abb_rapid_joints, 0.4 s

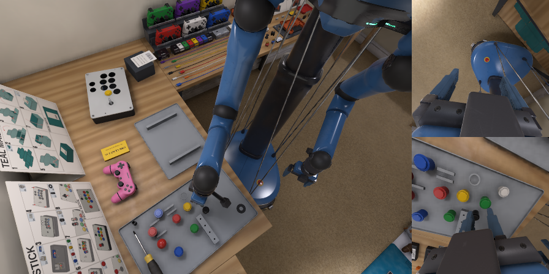R joints -11 14 99 0 -112 97, 502 -130 872, 0 0 -100, -100 -7 0, 30. L joints 0 -40 120 0 -80 0, 180 217 733, 0 0 -100, 0 -100 0, 94. Torso joints 688. Base. Camera 709 -83 1734, -45 -15 -88, -45 89 8
T_ROB_R: MoveAbsJ [-11.4,13.7,98.6,-0.2,-112.4,97.3], vmax, fine, tool0;
T_ROB_R: g_MoveTo 30.5;
T_ROB_L: MoveAbsJ [0.3,-40.2,119.7,0.0,-79.5,-0.3], vmax, fine, tool0;
T_ROB_L: g_MoveTo 94.0;
Set_torso [688.1];
Set_base [0.0,0.0,0.0];

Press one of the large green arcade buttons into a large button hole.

T_ROB_R: MoveAbsJ [-11.2,10.5,97.7,0.1,-108.2,97.2], vmax, fine, tool0;
T_ROB_L: MoveAbsJ [0.5,-40.3,119.7,0.0,-79.5,-0.5], vmax, fine, tool0;
Set_base [-0.1,-0.1,0.0];
